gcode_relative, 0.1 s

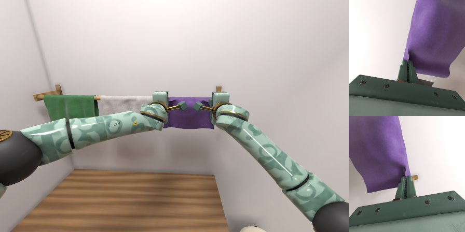R 749 -154 530, 100 3 -2, 2 1 100, 3. L 766 32 530, 99 -16 0, -1 -1 -100, 2. Base. Head 0 20. Camera 164 0 684, 94 0 -35, 0 -100 0

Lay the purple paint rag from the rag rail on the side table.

T1 G91 G1 X0.0 Y0.0 Z0.0 A0.0 B0.0 C0.0 S5.0
T2 G91 G1 X0.0 Y0.0 Z0.0 A0.0 B0.0 C0.0 S3.4
